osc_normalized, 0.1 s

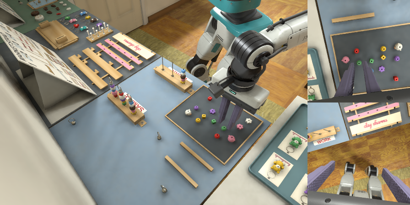R 367 68 262, 0 0 -100, 0 -100 0, 128. L 377 573 49, 0 0 -100, 41 -91 0, 22. Base. Camera 650 843 565, -13 -63 -77, -95 30 -8

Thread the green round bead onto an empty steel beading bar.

[0.000, 0.000, 0.000, 0.000, 0.000, 0.000, -1.00, 0.000, 0.000, -0.044, 0.000, 0.000, 0.000, 0.66, 0.000, 0.000, 0.000]
